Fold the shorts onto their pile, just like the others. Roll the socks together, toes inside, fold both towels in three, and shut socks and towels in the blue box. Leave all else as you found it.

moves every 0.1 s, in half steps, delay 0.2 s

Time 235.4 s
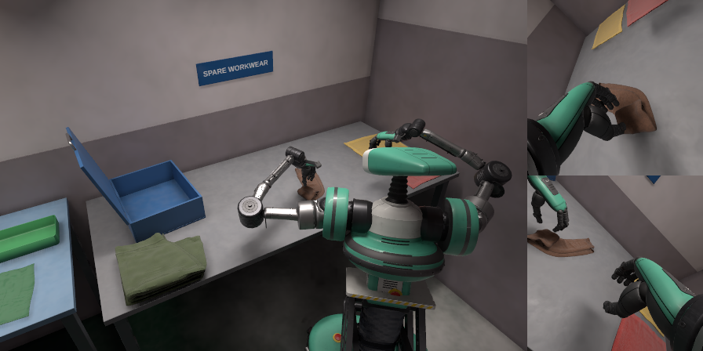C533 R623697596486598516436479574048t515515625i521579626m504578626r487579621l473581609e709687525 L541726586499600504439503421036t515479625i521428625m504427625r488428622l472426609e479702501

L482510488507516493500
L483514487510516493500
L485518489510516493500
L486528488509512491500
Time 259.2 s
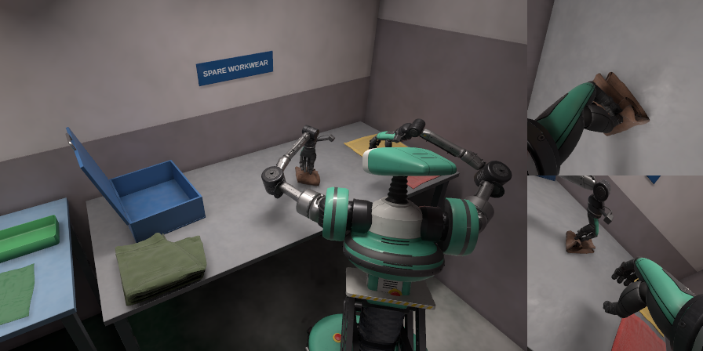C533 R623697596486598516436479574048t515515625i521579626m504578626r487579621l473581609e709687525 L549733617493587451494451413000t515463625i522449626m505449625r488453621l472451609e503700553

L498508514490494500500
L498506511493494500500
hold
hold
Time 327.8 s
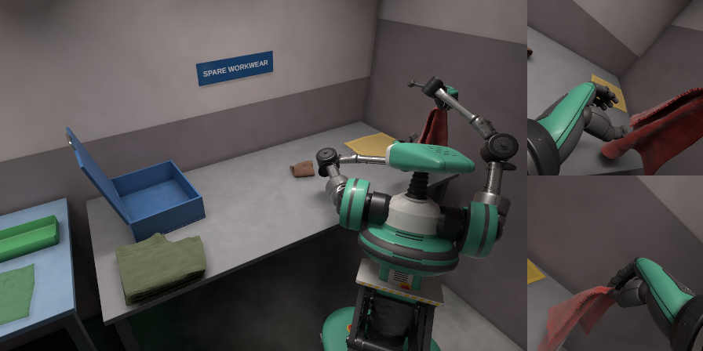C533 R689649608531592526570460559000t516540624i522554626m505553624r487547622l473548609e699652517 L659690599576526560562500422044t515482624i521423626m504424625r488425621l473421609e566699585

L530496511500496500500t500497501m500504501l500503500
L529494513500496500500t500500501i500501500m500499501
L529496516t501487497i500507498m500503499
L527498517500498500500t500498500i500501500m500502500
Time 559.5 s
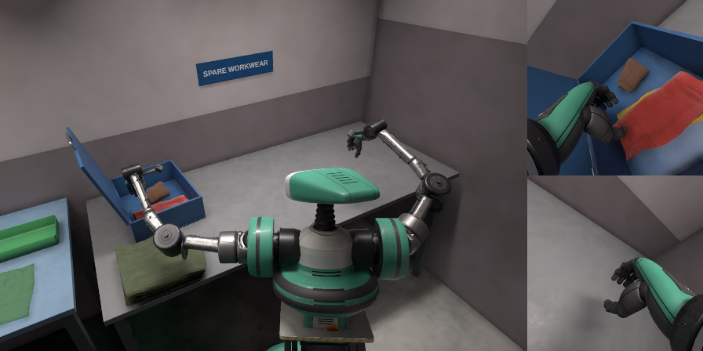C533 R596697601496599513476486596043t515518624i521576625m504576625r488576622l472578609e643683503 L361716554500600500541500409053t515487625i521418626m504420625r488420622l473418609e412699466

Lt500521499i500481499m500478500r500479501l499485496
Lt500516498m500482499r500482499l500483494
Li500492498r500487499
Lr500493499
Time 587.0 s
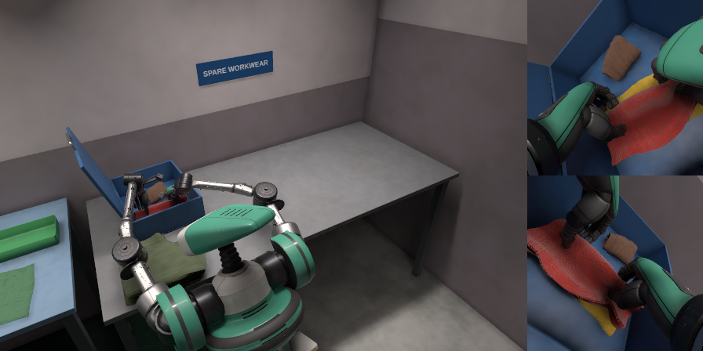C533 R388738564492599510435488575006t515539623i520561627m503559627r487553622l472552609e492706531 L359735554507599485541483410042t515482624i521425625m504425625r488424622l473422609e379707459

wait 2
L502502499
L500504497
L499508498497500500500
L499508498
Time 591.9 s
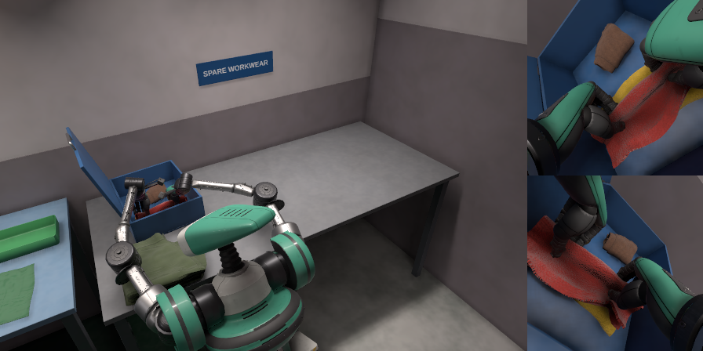C533 R388738564492599510435487575006t515539623i520561627m503559626r487553622l472552609e492706531 L362739549509598480540478411012t515475625i521448626m504449627r487452622l472451610e374709455

Lm501512493
Lt505460484
Li497519491m498513494
hold
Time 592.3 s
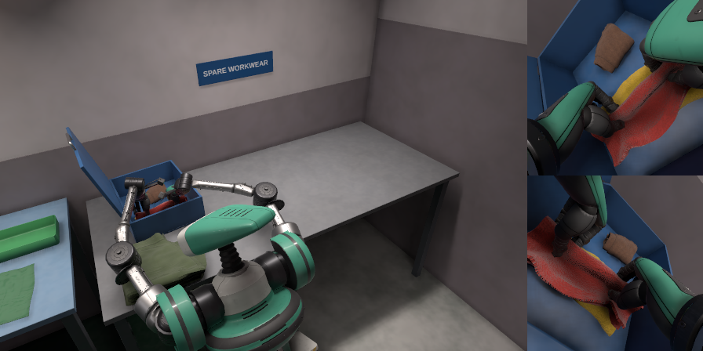C533 R388738564492599510435487575006t515539623i520561627m503559626r487553622l472552609e492706531 L361739549509598480540478411008t515473625i522450625m508449626r487452622l472451610e374709455

Lt504460484
Lt504459483
L500502500501500502500
L500502500504500502500i497520490m497513493
L500502500506500501500
L499502498506500501500
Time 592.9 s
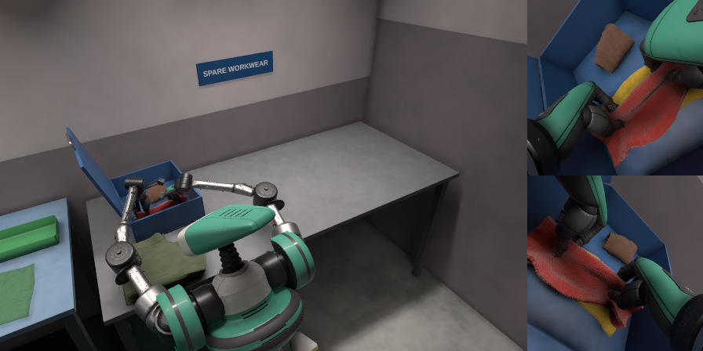C533 R388738564492599510435487575006t515539623i520561627m503559626r487553622l472552609e492706531 L362738549508598482540480411008t515473625i522450626m507449627r487451623l472451610e373709455

L500502500507500503500
L500502500507500503500
L499502498507500503500
L500502500505500504500
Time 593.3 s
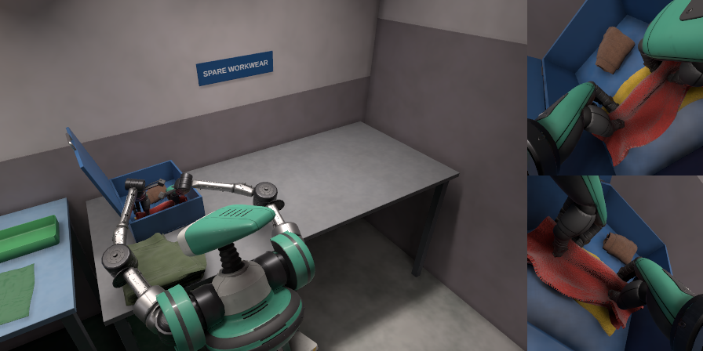C533 R388738564492599510435487575006t515539623i520561627m503559626r487553622l472552609e492706531 L362738549507599486540484410008t515472625i522450626m507449627r487451623l472451610e370709452

L500502500504500502500
hold
hold
L498504501
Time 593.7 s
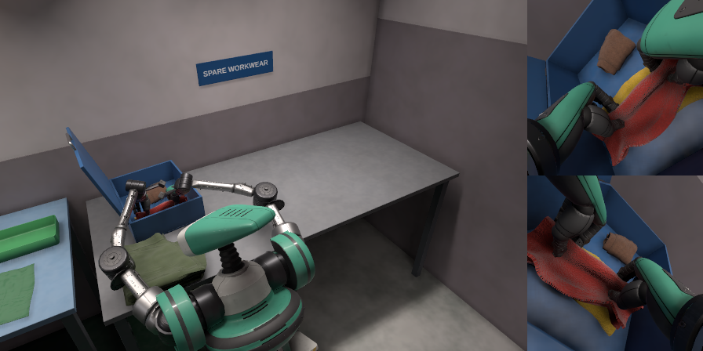C533 R388738564492599510435487575006t515539623i520561627m503559626r487553622l472552609e492706531 L362738549505599488541487410008t515472625i522450626m507449627r487451623l472451610e369710451

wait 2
R500498500 L498500501
R501494502 L498496501
R501490502498502501500 L498492501501500502500
R501488502 L500488500
R498484501 L498484501
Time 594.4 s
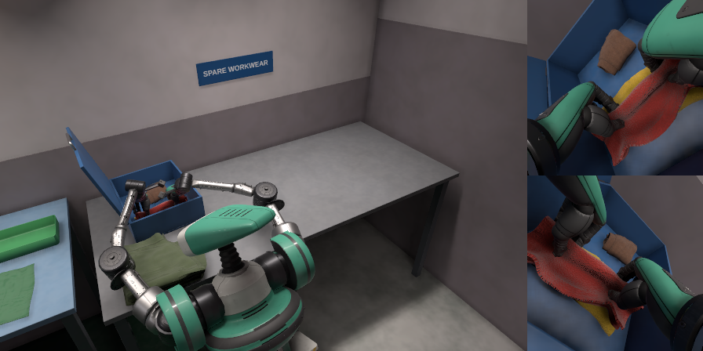C533 R388737565492599510435488575006t515539623i520561627m503559626r487552622l472552609e492706531 L361737549505599488541487410008t515472625i522450626m507449627r487451623l472451610e369709451

R498482501 L498482501
R498482501 L498482501
R500482500 L500482503
R500482500 L498482504503500500500
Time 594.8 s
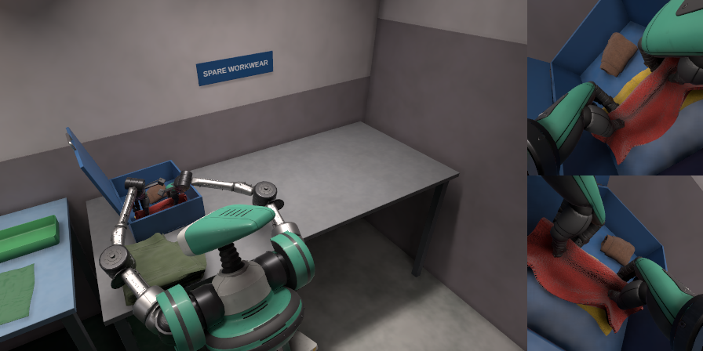C533 R388734565492599509435488575006t515539623i520561627m503559626r487552622l472552609e491705531 L361734549505599488541487410008t515472625i522450626m507449627r487451623l472451610e370708452

R500482503 L498482504
R500484503 L496482505
R500482503 L496482505
R500482503 L496484505
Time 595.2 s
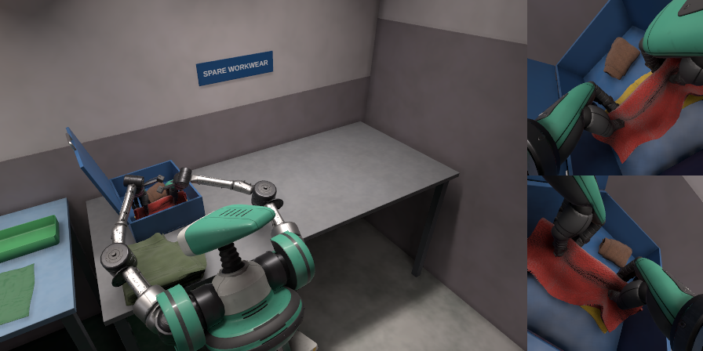C533 R388731565492599509435488575006t515539623i520561627m503559626r487552622l472552609e490703530 L361731550505599489541488409008t514472625i522450626m507449627r487451623l472451610e372706453

R498484504 L496484505
R497488502 L498488504
R498492501 L498490504
hold
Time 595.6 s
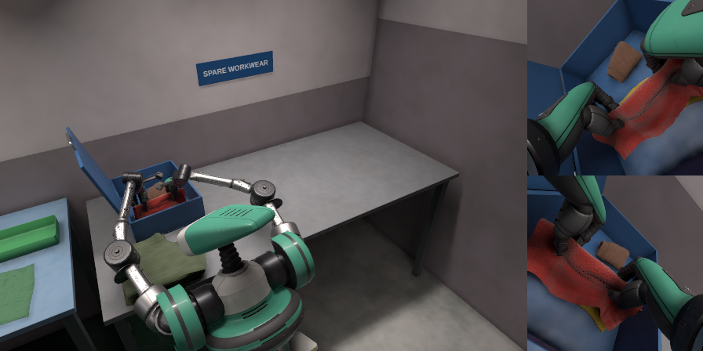C533 R387727566492599509435488575006t515539623i520561627m503559626r487552622l472552609e489702529 L360728552505599489541488409008t514472625i522450626m507449627r487451623l472451610e374705455

hold
hold
hold
hold
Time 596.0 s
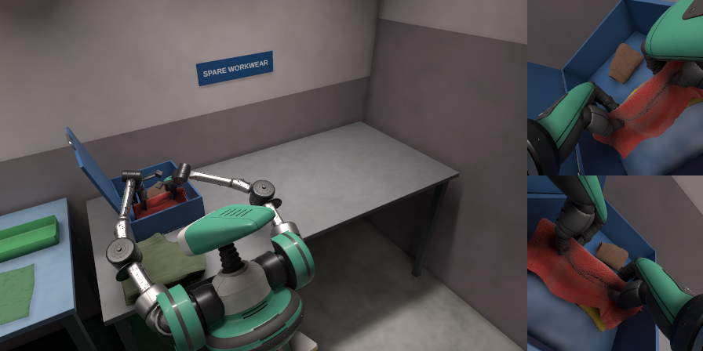C533 R387727566492599509435488575006t515539623i520561627m503559626r487552622l472552609e489702529 L360727552505599489541488409008t514472625i522450626m507449627r487451623l472451610e375704455

R500500503 L500502500
R498502504 L498502501
R496506505497498500500 L495506503
R495506506 L496506505501500502500
R496508508 L497510507
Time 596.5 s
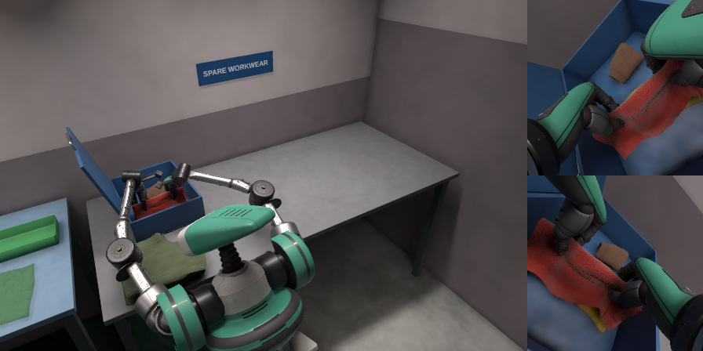C533 R387728567492599508435489575006t515539623i520561627m503559626r487552622l472552609e488702529 L359728552505599489541488409008t514472625i522450626m507449627r487451623l472451610e375705456

R496508508 L497510507
R496510508 L495510506
R494512509 L496510505
R495512506 L496510505
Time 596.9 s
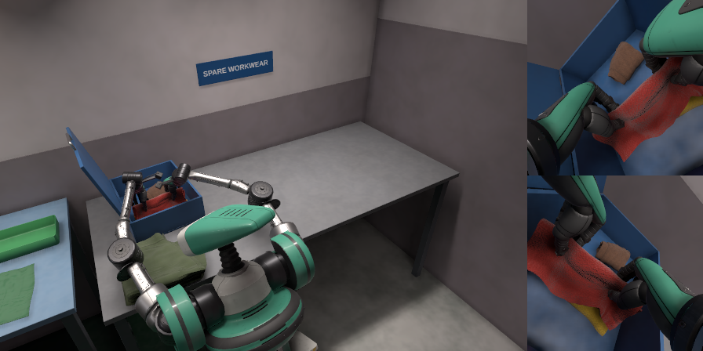C533 R386730569492599508435489575006t515539623i520561627m503559626r487552622l472552609e487704529 L358730554504599490541489409008t514472625i522450626m507449627r487451623l472451610e376706457

R495512506 L498512504
R497512507499500498500 L498512504
R497512507 L498512504
R496512505 L498512504
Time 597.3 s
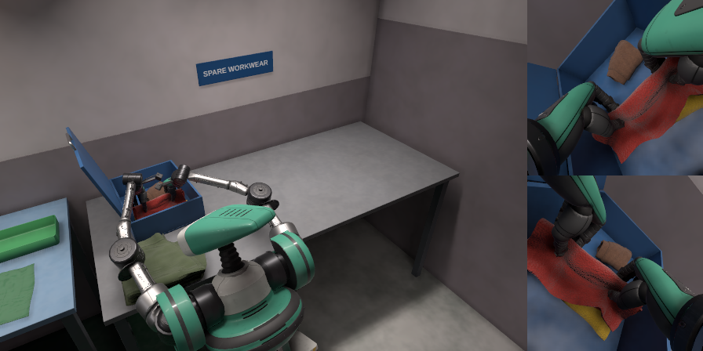C533 R385733570493599507434490575006t515539623i520561626m503559626r487552622l472552609e486705528 L358733555504599490541489409008t514472625i522450626m507449627r487451623l472451610e376707457

R498512504 L498512501
R498512501 L498512501
R498512501 L498510501
R498510501 L500508500
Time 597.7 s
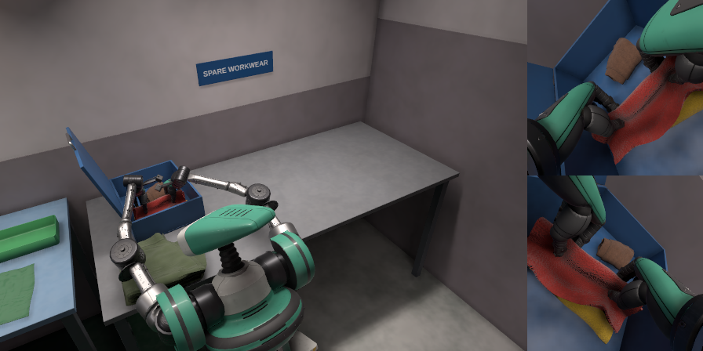C533 R384735571493599507434490575006t515539623i520561626m503559626r487552622l472552609e485706528 L357735556504599490541489409008t514472625i522450626m507449627r487451623l472451610e376708458

R498508501 L500506500
R500504500
hold
L502502499
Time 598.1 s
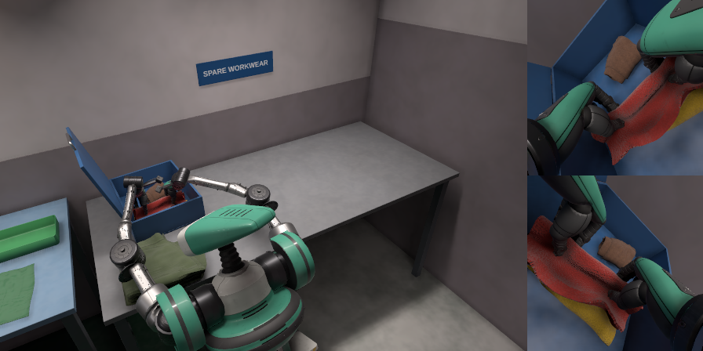C533 R384737571493599507434490575006t515539623i520561627m503559626r487552622l472552609e485707529 L357736556504599490541489409008t514472625i522450626m507449627r487451623l472451610e376709458

hold
hold
R498498501501500502500t503528487m501489495r501499500l500501500 L498500501502500499500t504462484i496519491m498513493l500499500
R498498504t502515493i501489495m501497497r500507501l499508502 Lt503474491i498507497m498504496r500493500l498492501
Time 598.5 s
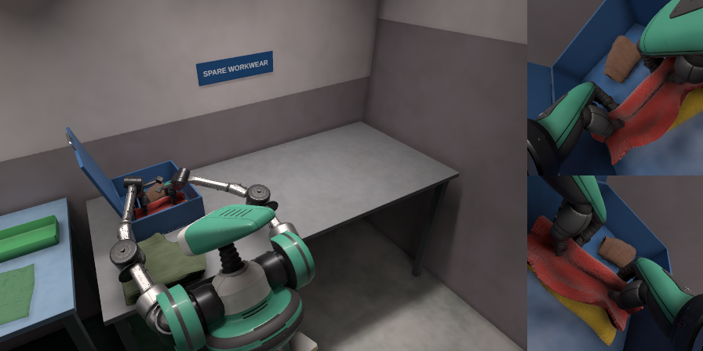C533 R384737571493599507434490575006t515539623i520561626m503559626r487552622l472552609e485707529 L357736556504599490541489409008t514472625i522450626m507449627r487451623l472451610e376709458

R496498505504500502500t500491500i501507499m501511499r500517501l499520502 L498500504t501497498i500485502m497485499r499482501l498480502
R495498506504500502500t499475501i501518499m501520499r500528500l500525500 L498500504503500500500t500512499i499476500m499479498r499474500l500474500
R495498506504500502500t499473501i500519499m500518499r501520499l501520498 L498500504t500516500i498479499m499476499r501481499
R495498503502500503500t500475500 L500500503t500517499i498483497m500485498r502492498
